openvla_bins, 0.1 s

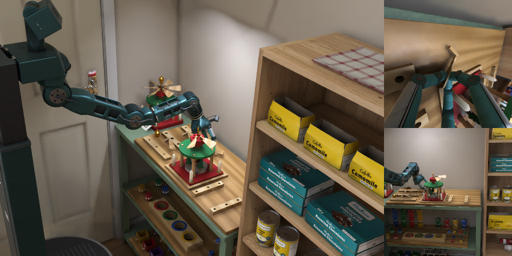R 79 96 2148, 35 94 -2, -9 1 -100, 0, tips 0 -11 152, 6 3 151, -5 3 151. Base. Camera 1193, 4 -87 -50

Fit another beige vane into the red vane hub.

118 116 117 104 123 120 37 128 128 128 128 128 128 128 128 128 128 128 128
